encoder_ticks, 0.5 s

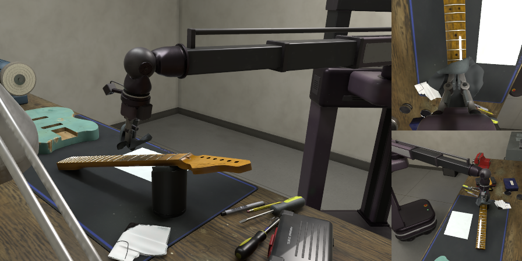R joints 64 274 274 -10 -85 -118, 477 -955 162, -12 -16 -98, -81 58 0, 2. Torso joints 653. Camera 1304 -842 484, -94 6 -34, 5 100 3
2776,274,274,1930,1085,708,2,653

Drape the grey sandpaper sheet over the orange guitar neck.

2776,273,273,1930,1085,708,4,644
